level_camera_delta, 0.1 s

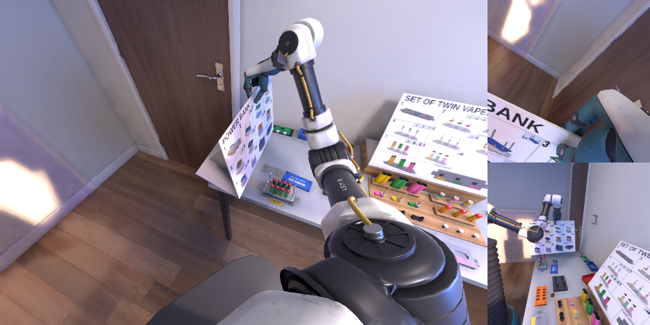R 37 309 555, -8 100 4, -87 -8 49, 0, tips 15 37 124, 24 49 125, 6 51 125, -10 43 56, -22 42 50. Base. Head -32 47. Camera 646, 1 75 66, 100 -2 0

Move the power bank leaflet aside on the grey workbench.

R490500499500490500500t504517493i497491496m499495498r500499500l501499501 B500500500 E500500
